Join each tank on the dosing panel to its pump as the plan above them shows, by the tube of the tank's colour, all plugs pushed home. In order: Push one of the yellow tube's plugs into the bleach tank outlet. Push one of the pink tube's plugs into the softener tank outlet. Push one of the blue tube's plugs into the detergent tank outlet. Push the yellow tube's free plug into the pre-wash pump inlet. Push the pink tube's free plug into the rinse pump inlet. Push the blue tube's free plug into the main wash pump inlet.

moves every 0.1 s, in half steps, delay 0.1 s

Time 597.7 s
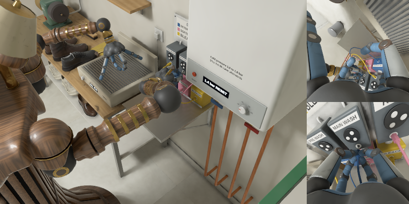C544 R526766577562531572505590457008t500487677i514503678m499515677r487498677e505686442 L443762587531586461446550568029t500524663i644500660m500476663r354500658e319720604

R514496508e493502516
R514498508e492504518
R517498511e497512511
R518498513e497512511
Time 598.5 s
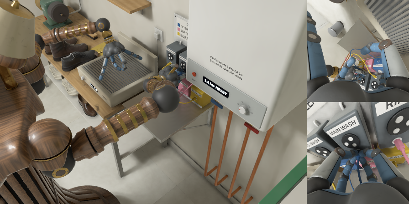C544 R530765581562531572505590457008t500489676i513505677m499516677r487498677e504687444 L443762587531586461446550568029t500524663i644500660m500476663r354500658e319720604

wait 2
R511498508t500517488i473497481m501472481r528501481
R506498503t500500501i499500500m500499500r501500500
R503498501t500499500i501500500m500501500r499500500
R500498500t500499500i501500500r499500500
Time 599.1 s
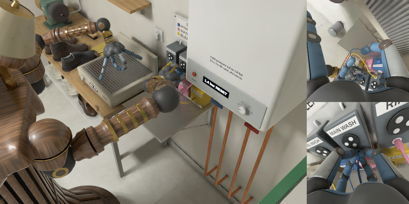C544 R530765581562531572505590457010t500488676i514505677m499517678r486498678e504687444 L443762587531586461446550568029t500524663i644500660m500476663r354500658e319720605

R499500498t500498499i501499499m500500499r499500499
R495498496t500498499i502499499m500501499r498500499
R485490481t500489501i510497500m500509500r489501500
R472482465t500487502i513495501m500512500r488502501
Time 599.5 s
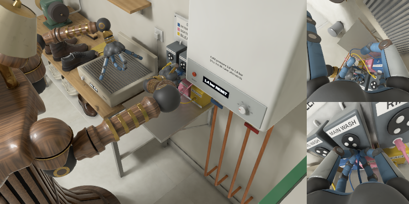C544 R530766581562531572505590457014t500485676i517506677m499519678r484497677e504687444 L443762588531586461446550567029t500524663i644500660m500476663r354500658e319720605

R463474454t500490502i510495502m501509501
R459468450i504497501m501503501
R450460443500502500500r499501501e514486463
R443450433m500498500e516484455
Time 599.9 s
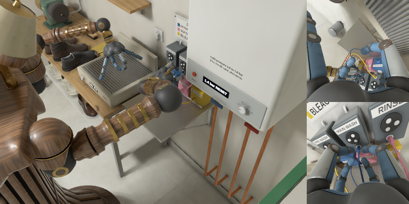C544 R523761572562531572505590457037t500473678i528500678m500530679r473499678e505681438 L443762587531586461446550568029t500524663i644500660m500476663r354500658e318720604

R435452428e508470461
R429454429e508482466
R424462432e515502465
R424466432
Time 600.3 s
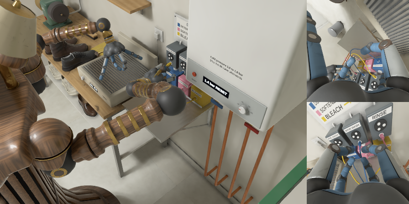C544 R509751558562531572505590457035t500473678i528500678m500528679r473500679e508676428 L443762587531586461446550568029t500524663i644500660m500476663r354500658e319720604

R423470435
R425474439
R441478450e504508495
R460484465e513530491
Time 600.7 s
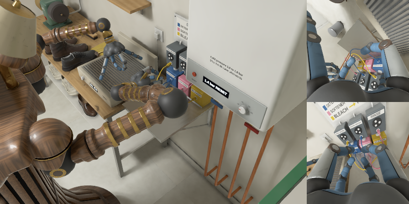C544 R492744544562531572505590457035t500473678i528500678m500528679r473500679e509673424 L443762587531586461446550568029t500524663i644500660m500476663r354500658e319720604

R479492479e511528494
hold
hold
hold
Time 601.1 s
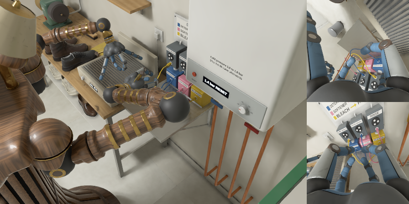C544 R487742540562531572504590457035t500473678i528500678m500528679r473500679e510677423 L443762587531586461446550568029t500524663i644500660m500476663r354500658e319720605

hold
hold
hold
hold
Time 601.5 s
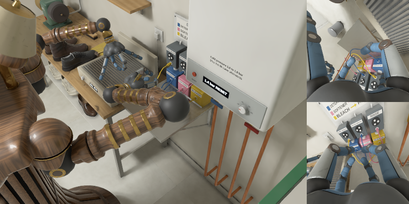C544 R487742540563531572505590457035t500473678i528500678m500528679r473500679e510677423 L443762587531586461446550568029t500524663i644500660m500476663r354500658e319720604

hold
hold
hold
hold
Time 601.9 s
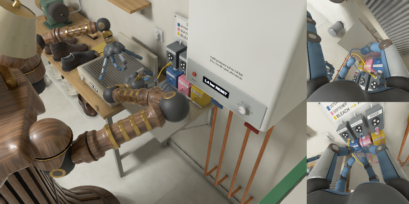C544 R487742540563531572505590457035t500473678i528500678m500528679r473500679e510677423 L443762587531586461446550568029t500524663i644500660m500476663r354500658e319720604

hold
hold
hold
hold
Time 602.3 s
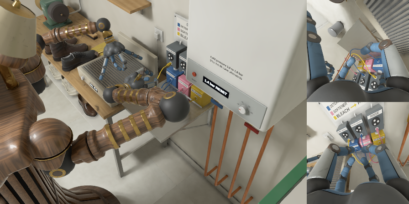C544 R487742540563531572505590457035t500473678i528500678m500528679r473500679e510677423 L443762587531586461446550568029t500524663i644500660m500476663r354500658e319720604

done
